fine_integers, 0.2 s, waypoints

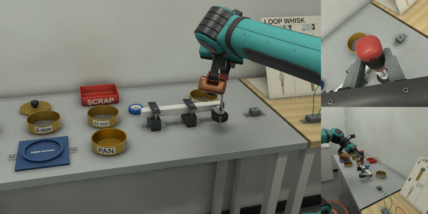R 395 56 225, 74 -27 -61, -35 -94 -1, 32. Camera -563 258 576, 89 -2 -46, -1 -100 2
39524,5612,22460,26528,-4822,13020,3249

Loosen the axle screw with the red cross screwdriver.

39703,5512,23308,26525,-4764,12817,5
